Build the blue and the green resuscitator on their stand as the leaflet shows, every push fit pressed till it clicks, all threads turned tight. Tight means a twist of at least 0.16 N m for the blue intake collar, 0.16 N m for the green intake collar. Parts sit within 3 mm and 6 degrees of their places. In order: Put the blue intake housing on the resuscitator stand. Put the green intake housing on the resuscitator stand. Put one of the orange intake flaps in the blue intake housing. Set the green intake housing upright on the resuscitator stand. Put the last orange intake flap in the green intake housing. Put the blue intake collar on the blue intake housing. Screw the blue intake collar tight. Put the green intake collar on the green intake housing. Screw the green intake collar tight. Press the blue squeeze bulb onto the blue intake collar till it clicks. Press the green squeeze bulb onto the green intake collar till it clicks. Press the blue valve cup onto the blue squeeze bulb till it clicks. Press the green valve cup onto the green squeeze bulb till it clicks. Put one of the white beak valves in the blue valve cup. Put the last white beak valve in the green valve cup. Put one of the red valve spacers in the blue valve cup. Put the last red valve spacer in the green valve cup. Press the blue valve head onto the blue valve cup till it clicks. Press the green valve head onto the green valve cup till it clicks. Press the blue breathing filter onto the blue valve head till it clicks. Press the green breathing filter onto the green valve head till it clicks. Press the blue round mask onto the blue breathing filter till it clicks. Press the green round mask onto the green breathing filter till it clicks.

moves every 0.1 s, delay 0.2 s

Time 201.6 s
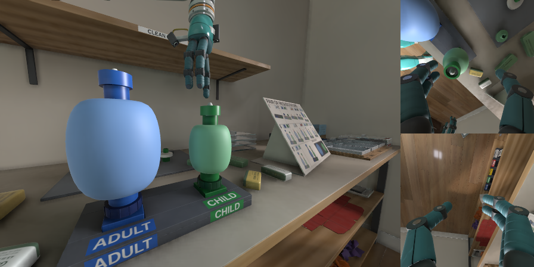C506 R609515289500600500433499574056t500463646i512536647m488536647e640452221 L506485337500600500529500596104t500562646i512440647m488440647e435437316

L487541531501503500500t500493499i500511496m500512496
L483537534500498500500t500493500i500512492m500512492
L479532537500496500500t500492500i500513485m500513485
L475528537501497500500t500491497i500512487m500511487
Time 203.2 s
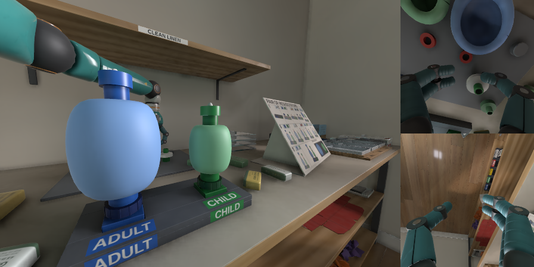C506 R609515289500600501433499574056t500463646i512536647m488536647e640452221 L455532391500600499570500571041t500531630i512472630m488472630e428467322

Lt500503501
Li500498501m500498501
L500500500500501500500
hold
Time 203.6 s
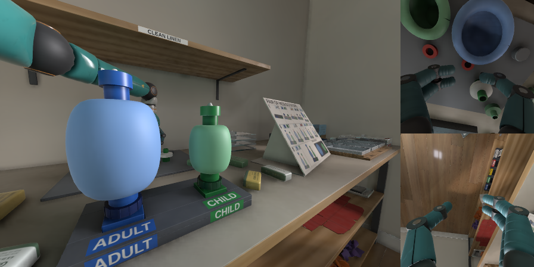C506 R609515289500600500433500574056t500463646i512536647m488536647e640452221 L453533392500600500573500569040t500529629i512472630m488472630e427467322

hold
L501510500
L502521500499500500500
L502524500
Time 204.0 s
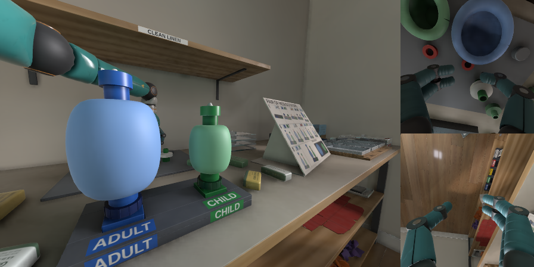C506 R609515289500600500433500574056t500463646i512536647m488536647e640453221 L453533392500600500573500568041t500530630i512471631m488471631e427467322

L501520500
L500516500
L500511500
L500506500
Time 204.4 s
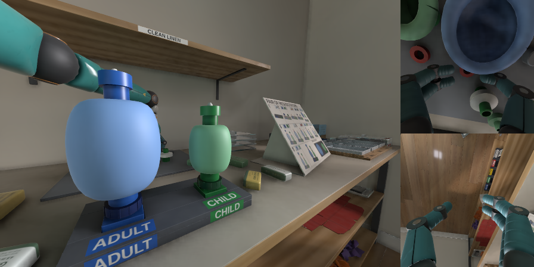C506 R609515289500600500433500574056t500463646i512536647m488536647e640452221 L453542392500600499573501568041t500530630i512471631m488471631e429472323

hold
hold
Lt500494500i500504500m500504500
Lt500493500i500505500m500505500
Li500505500m500505500
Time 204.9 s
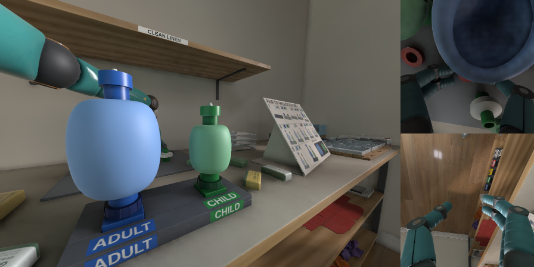C506 R609515289500600500433500574056t500463646i512536647m488536647e640453221 L453545392500600499573501568041t500530630i512471631m488471631e429474323

Li500505500m500505500
Li500505500m500505500
Lt500499500i500505500m500505500
Lt500498500i500505500m500505500
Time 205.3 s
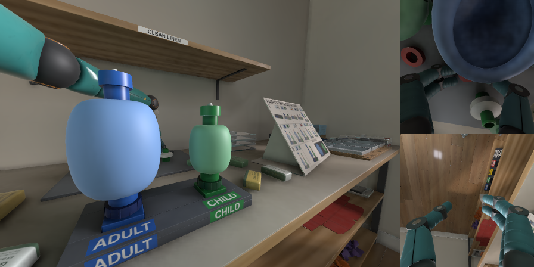C506 R609515289500600500433500574056t500463646i512536647m488536647e640453221 L453545392500600499573501568029t500523630i512477631m488477631e429474323

Lt500497500i500505500m500505500
Lt500496500i500505500m500505500
Lt500500499i500501499m500501499
Lt500498498i500502498m500502498
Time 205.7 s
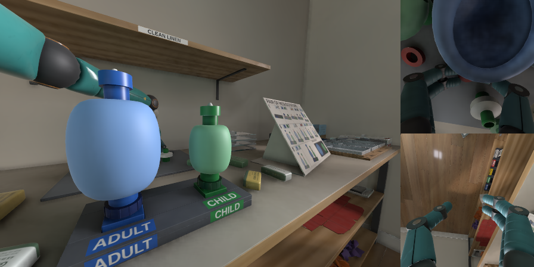C506 R609515289500600500433500574056t500463646i512536647m488536647e640453221 L453545392500600499573501568023t500522630i512482631m488482631e429474323

Lt500496497i500503498m500503498
hold
Li500504499m500504499
hold
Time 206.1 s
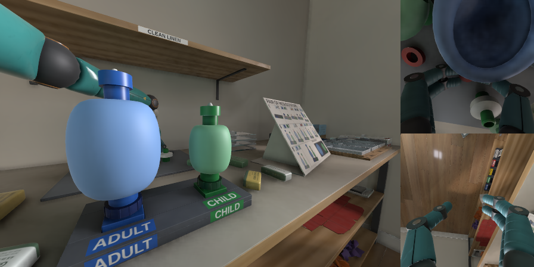C506 R609515289500600500433500574056t500463646i512536647m488536647e640453221 L453545392500600499573500568022t500522629i512482630m488483630e429474323

Lt500496499
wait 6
Lt500497499i500503498m500503498
Lt500499500i500501500m500501500
Lt500501500i500499500m500499500
Lt500502500i500498500m500498500
Lt500504500i500496500m500496500
Lt500505500i500495500m500495500
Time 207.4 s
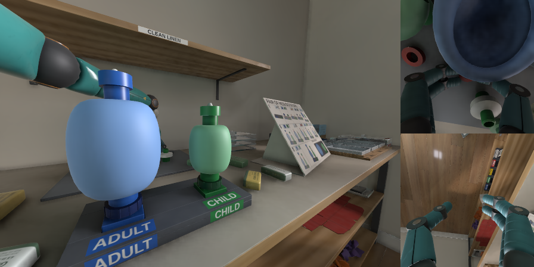C506 R609515289500600500433500574056t500463646i512536647m488536647e640453221 L453545392500600499573500568022t500522629i512482631m488482631e429474323

Lt500507501i500490500m500490500
Lt500505500i500492500
hold
hold
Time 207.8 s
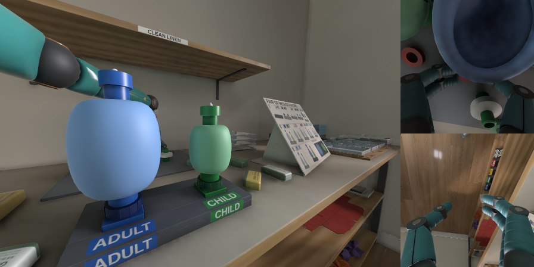C506 R609515289500600500433500574056t500463646i512536647m488536647e640453221 L453545392500600499573501568036t500528630i512475631m488475631e429474323

hold
hold
Lt500499500
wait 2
L500487500
L500474500
L499471500
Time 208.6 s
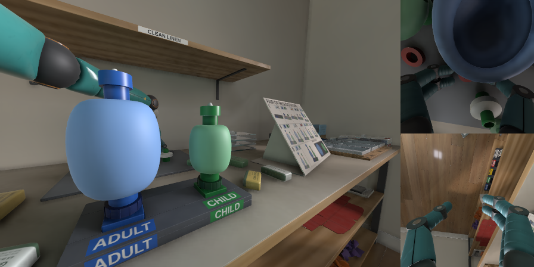C506 R609515289500600500433500574056t500463646i512536647m488536647e640453221 L453545392500600499573501568041t500529629i512471631m488471631e429474323

L500476499
L500486500
L500495501501499500500
L500500500
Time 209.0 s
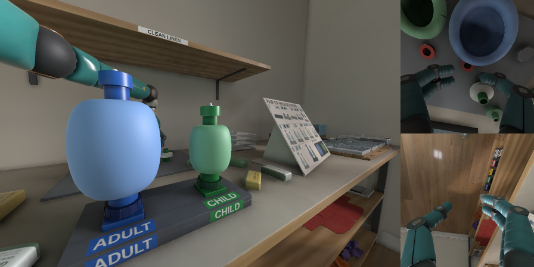C506 R609515289500600500433499574056t500463646i512536647m488536647e640453221 L453534392500600499573500568041t500529629i512471631m488471631e428468322

L500500500500500500500
L500500500
hold
hold
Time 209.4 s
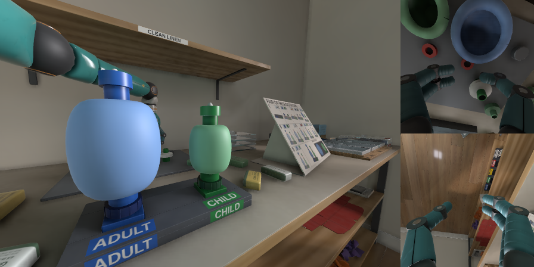C506 R609515289500600500433500574056t500463646i512536647m488536647e640453221 L453533392500600500573500569041t500529629i512471631m488471631e428467322

L500511499
L500521499499500500500
L500524500
L500521500
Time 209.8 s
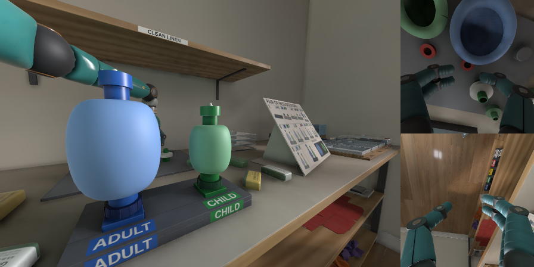C506 R609515289500600501433499574056t500463646i512536647m488536647e640453221 L453536392500600500573500569041t500529629i512471631m488471631e428468322

L501516500
L501511500
L500506500
hold
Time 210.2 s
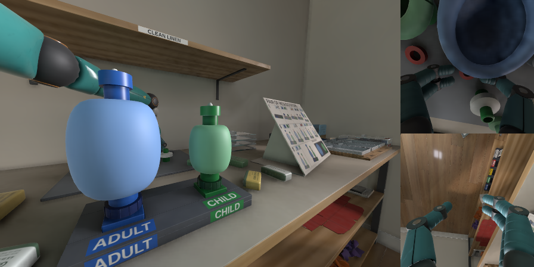C506 R609515289500600500433500574056t500463646i512536647m488536647e640453221 L454544392500600499573501568041t500529629i512471631m488471631e429473323

hold
Lt500495500i500506499m500505499
hold
Lm500505500
Lt500498500i500505500m500505500
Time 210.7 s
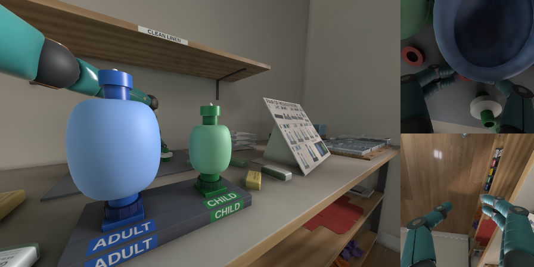C506 R609515289500600500433500574056t500463646i512536647m488536647e640452221 L453545392500600499573501569036t500527629i512474631m488473631e429474323

Lt500498500i500505500m500505500
Lt500498500i500505500m500505500
Lt500497500i500505500m500505500
Lt500496500i500505500m500505500
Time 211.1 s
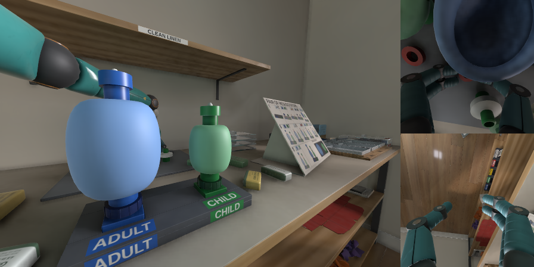C506 R609515289500600500433500574056t500463646i512536647m488536647e640453221 L453545392500600499573501569027t500524629i512480630m488479630e429474323

Lt500496500i500505500m500505500
Lt500501500i500500499m500502500
Lt500499499i500502499m500501499
Lt500496498i500503498m500503498
Lt500496498m500502498
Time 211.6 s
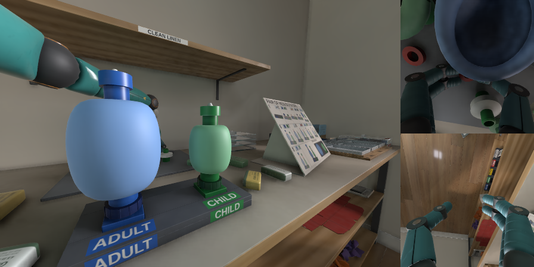C506 R609515289500600500433499574056t500463646i512536647m488536647e640453221 L453545392500600499573501569022t500522630i512483631m488483631e429474323

Lt500498499i500502499m500502499
hold
hold
hold
hold
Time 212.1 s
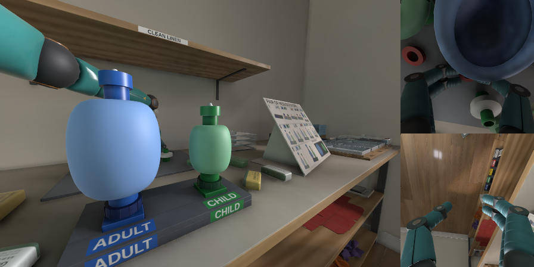C506 R609515289500600500433500574056t500463646i512536647m488536647e640453221 L453545392500600499573500569022t500522629i512483631m488483631e429474323

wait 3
Li500501499m500501499
Lt500499500i500501500m500501500
Lt500502500i500499500m500499500
Lt500503500i500497500m500497500
Lt500505500i500495500m500495500
Lt500508500i500490500m500490500
Lt500505500
Li500494500m500494500
hold
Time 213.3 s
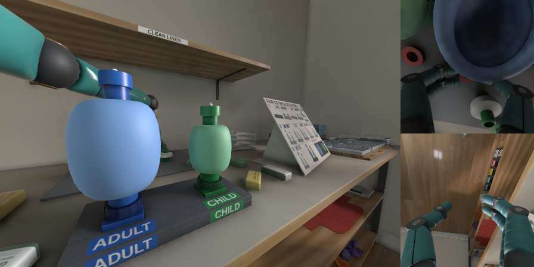C506 R609515289500600500433500574056t500463646i512536647m488536647e640453221 L453545392500600499573501569032t500527629i512478631m488478631e429474323

hold
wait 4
Lt500493500i500505500m500505500
hold
Li500505500m500505500
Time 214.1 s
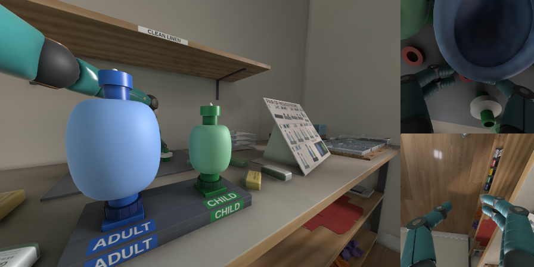C506 R609515289500600500433500574056t500463646i512536647m488536647e640453221 L453545392500600499573501569040t500530629i512472631m488472631e429474323

Li500505500m500505500
Li500505500m500505500
Lt500499500i500505500m500505500
Lt500498500i500505500m500505500
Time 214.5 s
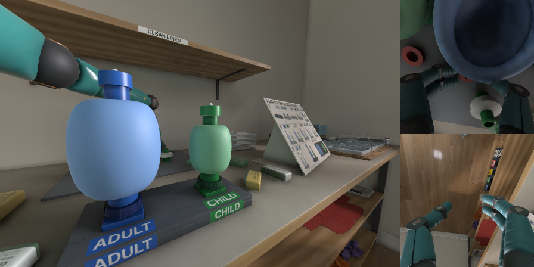C506 R609515289500600500433500574056t500463646i512536647m488536647e640453221 L453545392500600499573501569027t500523629i512478631m488478631e429474323

Lt500497500i500505500m500505500
Lt500496500i500505500m500505500
Lt500499499i500501499m500501499
Lt500497498i500503498m500503498
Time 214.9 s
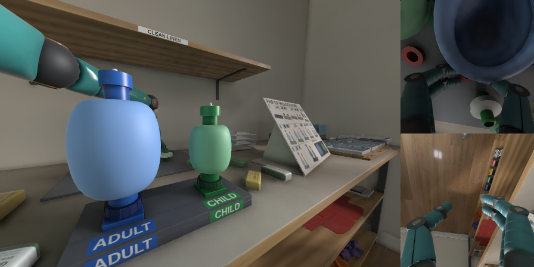C506 R609515289500600500433500574056t500463646i512536647m488536647e640453221 L453545392500600499573501569022t500522630i512483631m488483631e429474323

Li500503497m500503497
Lt500495498i500505498m500505498
hold
hold
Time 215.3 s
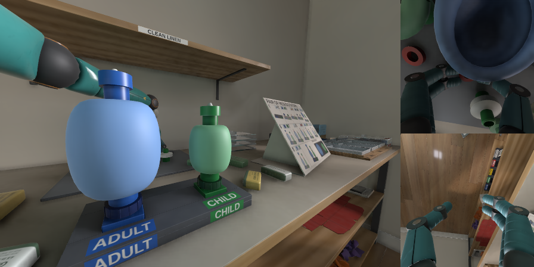C506 R609515289500600500433500574056t500463646i512536647m488536647e640453221 L453545392500600499573500569022t500522629i512483631m488483631e429474323

L500493500e500493500
L500484498e496488499
L501475489500498500500e483481494
L502470477500496500500
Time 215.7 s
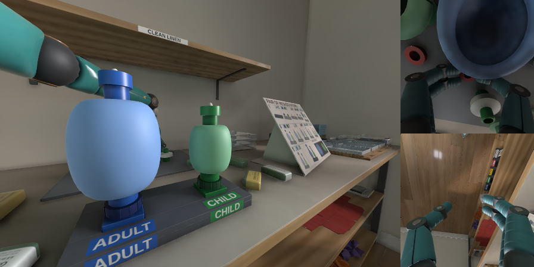C506 R609515289500600500433500574056t500463646i512536647m488536647e640453221 L453543392500600499573500569022t500522630i512483631m488483631e429473323

L502470464500493500500
L503475455500491500500
L504479451499488499500
L505480450499486499500
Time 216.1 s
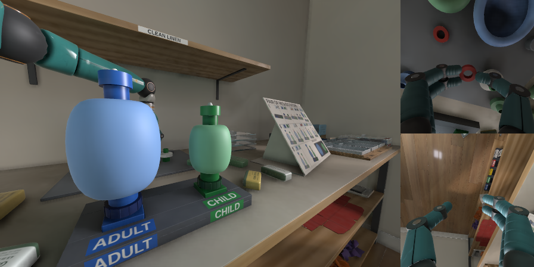C506 R609515289500600500433499574056t500463646i512536647m488536647e640452221 L454530380500600500567500574022t500522630i512483631m488483631e417463318

L504479450499485500500
L504478451499484500500
L504475452499482499500
L503472454499479499500e482485479
